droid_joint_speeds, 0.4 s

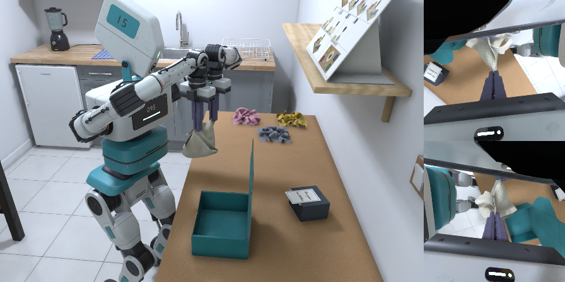R joints 122 7 -84 86 122 -101 -7, 356 28 1113, -1 0 -100, 100 1 -1, 3. L joints 124 36 -85 106 124 -105 -14, 355 137 1114, 0 0 -100, -100 -2 0, 3. Torso joints 311. Base. Camera 1053 -915 1673, -49 73 -47, 83 56 0

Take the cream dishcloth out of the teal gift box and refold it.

[0.01, 0.00, 0.00, 0.01, 0.00, 0.00, 0.01, 1.00, 0.00, 0.00, 0.00, 0.01, 0.00, 0.00, 0.01, 0.96, 0.000, 0.041, 0.005, 0.553]
